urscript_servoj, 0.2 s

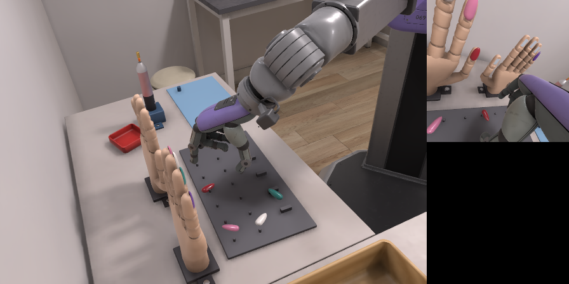R joints 13 85 155 -38 -65 75, 725 -261 880, 9 -5 -99, 23 -97 7, 43, tips 15 5 120, 15 90 122, 6 36 87, -8 32 78, -18 32 70. Torso joints 630. Base. Camera 1126 35 1312, -64 -47 -61, -52 85 -11
servoj([0.2344, 1.4776, 0.155, -0.6633, -1.1350, 1.3080])
rq_move(138)
set_thumb([0.015, 0.005, 0.120])
set_index([0.015, 0.090, 0.122])
set_middle([0.006, 0.036, 0.087])
set_ring([-0.008, 0.032, 0.078])
set_little([-0.018, 0.032, 0.070])
set_torso([0.630])
set_base([0.000, 0.000, 0.0000])

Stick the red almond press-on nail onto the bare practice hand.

servoj([0.2387, 1.4862, 0.178, -0.5778, -1.2588, 1.3679])
rq_move(139)
set_middle([0.006, 0.036, 0.086])
